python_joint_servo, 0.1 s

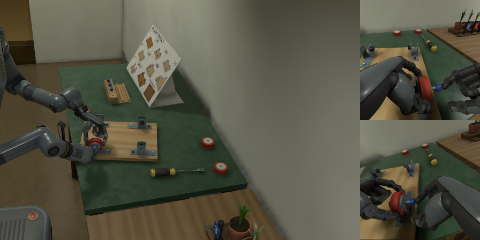R joints -25 17 -23 131 11 -52 63, 440 -117 864, 18 71 -68, 91 -38 -16, 14, tips 17 25 124, 25 67 125, 6 44 75, -13 40 67. L joints 6 21 -46 115 10 -55 69, 473 -55 864, -6 -61 -79, -100 2 6, 33, tips 15 -12 124, 26 -79 125, 6 -45 63, -14 -43 56. Torso joints 685. Base. Camera 428 -1487 2022, 22 78 -58, 97 -21 9
right.servo_j([-0.438, 0.291, -0.393, 2.289, 0.195, -0.904, 1.094])
right.gripper.move(0.014)
right.move_thumb(0.017, 0.025, 0.124)
right.move_index(0.025, 0.067, 0.125)
right.move_middle(0.006, 0.044, 0.075)
right.move_ring(-0.013, 0.040, 0.067)
left.servo_j([0.108, 0.373, -0.809, 2.011, 0.167, -0.967, 1.197])
left.gripper.move(0.033)
left.move_thumb(0.015, -0.012, 0.124)
left.move_index(0.026, -0.079, 0.125)
left.move_middle(0.006, -0.045, 0.063)
left.move_ring(-0.014, -0.043, 0.056)
torso.move(0.685)
base.move(0.000, 0.000, 0.000)

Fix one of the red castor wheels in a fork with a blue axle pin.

right.servo_j([-0.434, 0.279, -0.406, 2.284, 0.176, -0.907, 1.099])
right.gripper.move(0.013)
right.move_index(0.026, 0.068, 0.125)
right.move_middle(0.006, 0.044, 0.074)
left.servo_j([0.109, 0.368, -0.812, 2.007, 0.163, -0.967, 1.199])
left.gripper.move(0.018)
left.move_thumb(0.026, -0.057, 0.109)
left.move_index(0.022, -0.037, 0.109)
left.move_ring(-0.013, -0.043, 0.057)
base.move(0.000, 0.000, -0.001)
